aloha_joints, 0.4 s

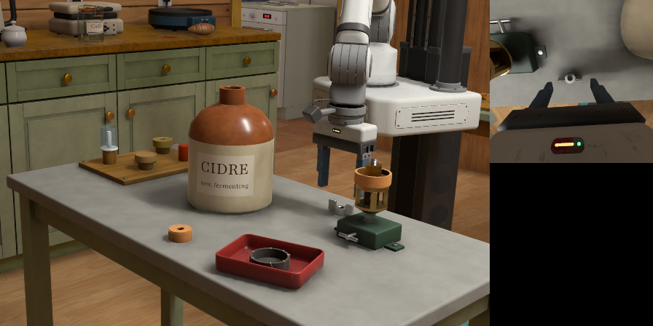R joints -52 49 93 -1 37 -147, 421 459 56, 1 0 -100, 33 -94 0, 74. Torso joints 487. Camera 1135 1544 455, -41 -87 -27, -91 42 3
[-0.908, 0.859, 1.627, -0.012, 0.653, -2.565, 0.67, 0.487]

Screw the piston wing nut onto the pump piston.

[-0.913, 0.893, 1.620, -0.015, 0.626, -2.558, 0.67, 0.487]
